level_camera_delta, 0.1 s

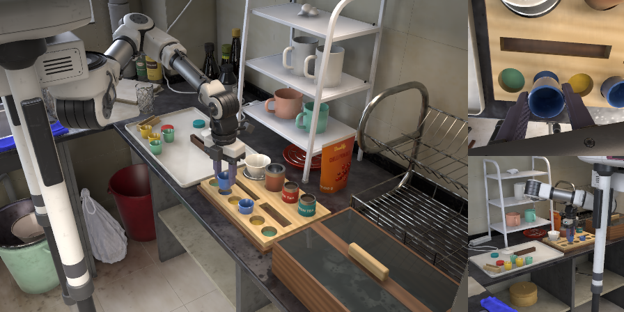R -31 707 1069, 0 100 1, 77 0 -64, 41. Base. Camera 784, 0 51 86, 100 1 0

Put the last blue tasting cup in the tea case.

R500506500500500500490 B500500500
